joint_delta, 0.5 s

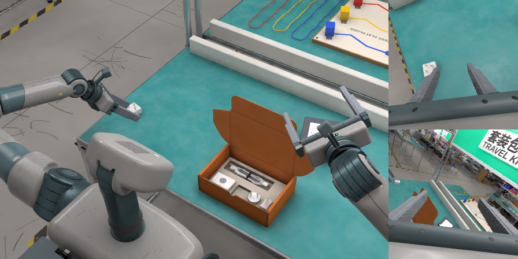R joints 71 51 -22 140 -107 71 17, 530 -152 485, 72 67 -19, 69 -63 37, 128. L joints 47 90 -58 111 -92 41 -2, 574 520 91, 58 -24 -78, -37 -93 1, 70. Torso joints 645. Base. Camera -325 -498 1317, 55 45 -71, 60 -80 -5

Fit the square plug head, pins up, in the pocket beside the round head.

L487497502409520472485500 B500500500
